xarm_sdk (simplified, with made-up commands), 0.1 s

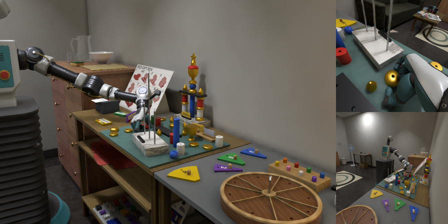R -456 -586 733, -43 -20 -88, -42 91 0, 33, tips 15 14 109, 16 80 109, 6 44 74, -10 40 66, -21 39 60. Base. Camera -1655 -13 1210, 84 -48 -27, -49 -87 0
arm.set_servo_cartesian([-455.6, -586.5, 732.5, -180.0, -28.1, -155.2])
arm.set_gripper_position(290)
arm.move_thumb(15.5, 14.1, 108.8)
arm.move_index(15.5, 79.7, 109.5)
arm.move_middle(5.9, 43.9, 74.4)
arm.move_ring(-9.8, 40.2, 66.2)
arm.move_little(-21.4, 39.1, 59.8)
base.move(0.0, 0.0, 0.0)

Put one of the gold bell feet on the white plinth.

arm.set_servo_cartesian([-456.2, -586.7, 731.3, -180.0, -28.1, -155.2])
arm.set_gripper_position(225)
arm.move_thumb(16.5, 19.1, 106.8)
arm.move_index(16.5, 74.7, 107.5)
arm.move_middle(5.9, 44.0, 74.4)
arm.move_ring(-10.1, 40.3, 66.7)
arm.move_little(-21.2, 39.1, 60.3)
